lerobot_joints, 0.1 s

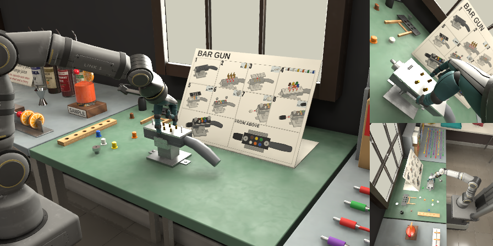R joints 5 2 -25 109 31 40 -49, 467 -153 880, 0 2 -100, 100 0 0, 38, tips 13 4 105, 12 71 105, 6 37 53. Torso joints 366. Base. Camera -268 -822 1284, 72 59 -37, 62 -78 -5
{"j1.pos": 5.5, "j2.pos": 2.3, "j3.pos": -24.6, "j4.pos": 109.1, "j5.pos": 31.1, "j6.pos": 40.0, "j7.pos": -48.6, "grip.pos": 47, "thumb_x.pos": 12.6, "thumb_y.pos": 3.8, "thumb_z.pos": 104.6, "index_x.pos": 12.4, "index_y.pos": 71.2, "index_z.pos": 105.4, "middle_x.pos": 5.6, "middle_y.pos": 37.1, "middle_z.pos": 53.5, "t1.pos": 366.3, "forward.pos": 0.0, "left.pos": 0.0, "turn_left.pos": 0.0}

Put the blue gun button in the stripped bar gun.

{"j1.pos": 5.3, "j2.pos": 1.4, "j3.pos": -24.5, "j4.pos": 107.8, "j5.pos": 29.5, "j6.pos": 41.9, "j7.pos": -47.1, "grip.pos": 56, "thumb_x.pos": 12.6, "thumb_y.pos": -0.2, "thumb_z.pos": 104.6, "index_x.pos": 12.4, "index_y.pos": 77.7, "index_z.pos": 105.4, "middle_x.pos": 5.7, "middle_y.pos": 37.1, "middle_z.pos": 58.4, "t1.pos": 366.3, "forward.pos": 0.2, "left.pos": -0.2, "turn_left.pos": 0.0}
